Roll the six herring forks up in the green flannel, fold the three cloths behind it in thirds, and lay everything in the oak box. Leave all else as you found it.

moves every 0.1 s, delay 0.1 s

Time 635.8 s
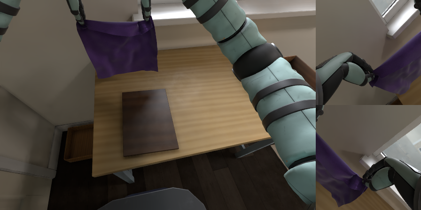C557 R496552362496600508481491598000t513537602i517547604m503548604e560550311 L450552353500600508520508402000t513464602i517453604m503453604e410550281

hold
hold
hold
hold
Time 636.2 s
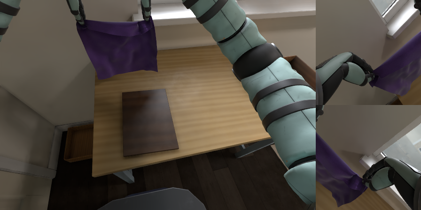C557 R496552362496600508481491598000t513537602i517547604m503548604e560550311 L450552353500600508520508402000t513464602i517453604m503453604e410550281

B500497500
B498490500
B497480500
B495469500
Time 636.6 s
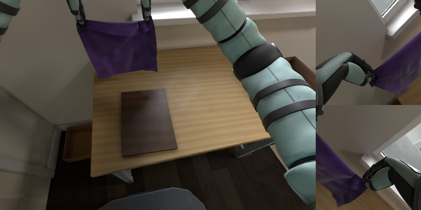C557 R496552362497600508480491598000t513537602i517547604m503548604e561550311 L450553353501600508520508402000t513464602i517453604m503453604e411550281

B494459501
B492452501
B491446500
L500498498 B491440500
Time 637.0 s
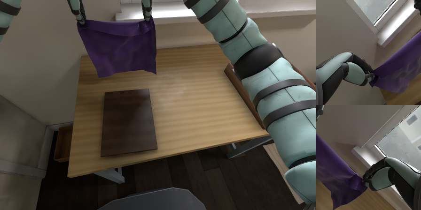C557 R496552362496600508481491598000t513537602i517547604m503548604e558550311 L450552353500600508520508402000t513464602i517453604m503453604e408550281

B491436501
B490435501
B489435500
B490436500
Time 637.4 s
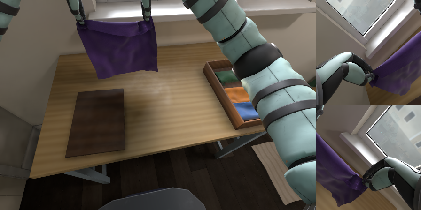C557 R496552362496600508481491598000t513537602i517547604m503548604e556550310 L450552353500600508520508402000t513464602i517453604m503453604e407550281

B491439501
B491444501
B492451500
B494458500
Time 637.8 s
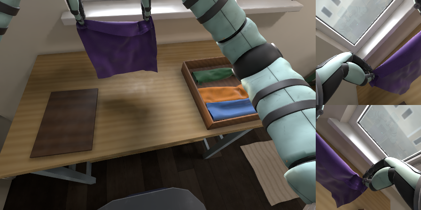C557 R496552362496600508481491598000t513537602i517547604m503548604e556550311 L450552353500600508520508402000t513464602i517453604m503453604e407550281

B495467500
B496476500
B498486500
hold
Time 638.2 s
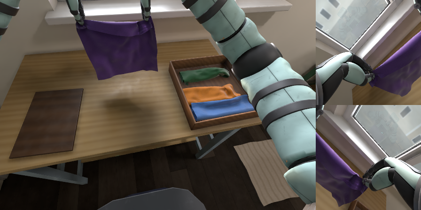C557 R495552362496600508481491598000t513537602i517547604m503548604e558550311 L449552353500600508520508402000t513464602i517453604m503453604e408551281

hold
hold
hold
hold
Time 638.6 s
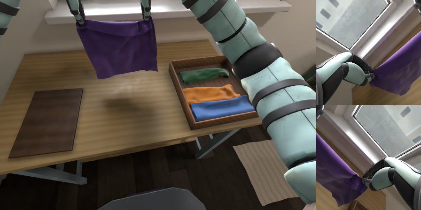C557 R496552362496600508480491598000t513537602i517547604m503548604e561550311 L450552353500600508520508402000t513464602i517453604m503453604e411550281

hold
hold
hold
hold
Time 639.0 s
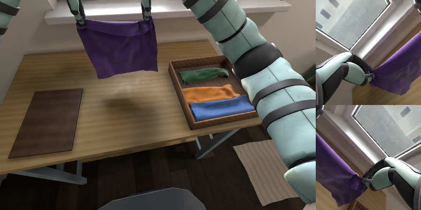C557 R496552362496600508481491598000t513537602i517547604m503548604e560550311 L450552353500600508520508402000t513464602i517453604m503453604e410550281

hold
R500498502 L500498502
R500498506 L499498506500500501500
R499499510500500499500 L497498511
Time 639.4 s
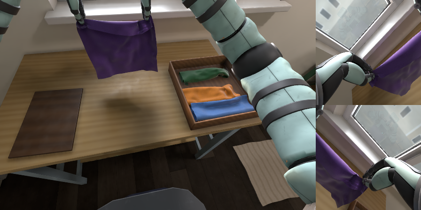C557 R496552363496600508481491598000t513537602i517547604m503548604e560550311 L450552354500600508520508402000t513464602i517453604m503453604e411550282

R498499514501501499500 L496498514500500501500
R498499515501501499500 L496498515
R499499515 L496498514500500501500
R499499515 L496499514
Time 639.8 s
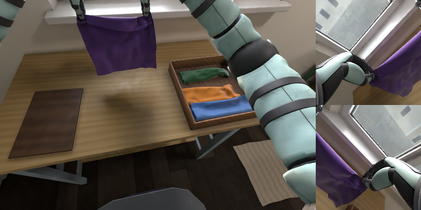C557 R495552370498600508481492598000t513537602i517547604m503548604e557548311 L448552361499600508520508402000t513464602i517453604m503453604e414549283

R499500514 L496500514
R499502514 L495502514
R499504514 L495504513
R500504511 L496504510
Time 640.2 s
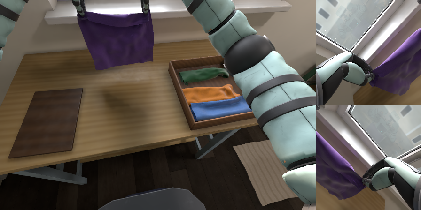C557 R494553377498600508481492598000t513537602i517547604m503548604e553546311 L446553368498600507519507402000t513464602i517453604m503453604e417547285

R500502507 L498502507
hold
R501499499
hold
